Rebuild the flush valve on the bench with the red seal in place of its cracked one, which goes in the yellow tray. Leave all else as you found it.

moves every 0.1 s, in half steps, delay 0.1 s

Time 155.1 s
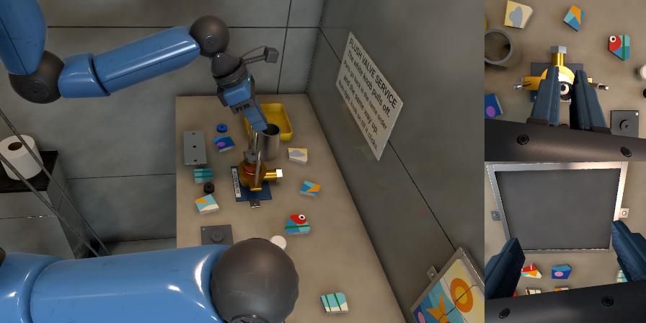C543 R508632294500600500471500596094e432596303 L520631421550587499499500400016e414596406

hold
L500504500
L500510500
L500516500
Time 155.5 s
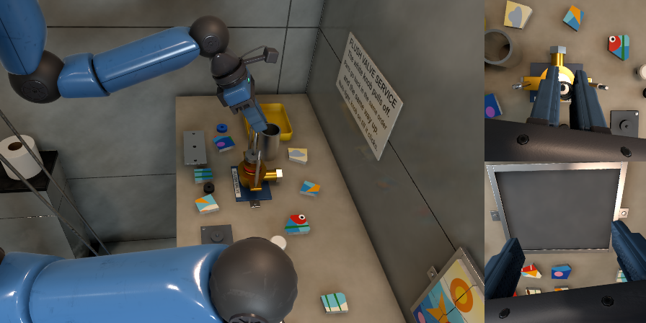C543 R508632294500600500471500596094e432596303 L520632421550587499499500400016e414596406

L500524500
L500540500
L500556500
L499560498502498499500
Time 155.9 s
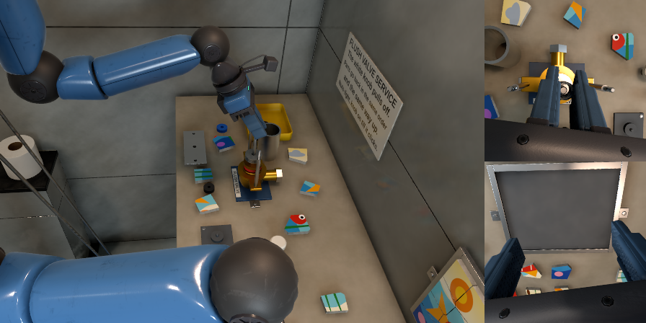C543 R508632294500600500471500596094e432596303 L520637421550587499498500400016e413597406

L497554499
L498538501500500500500
L500520500500500500512
L500508500
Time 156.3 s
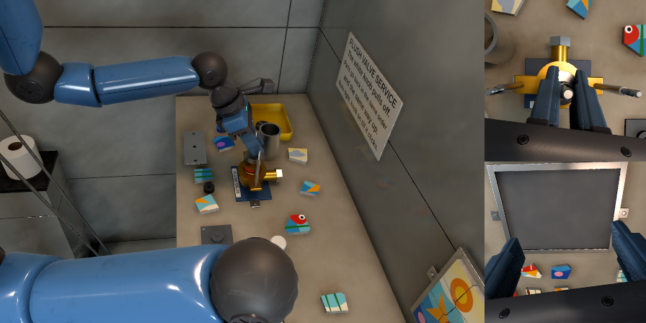C543 R508632294500600500471500596094e432596303 L520649421550587500499500400016e412597406

L500504500
hold
hold
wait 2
L486490502
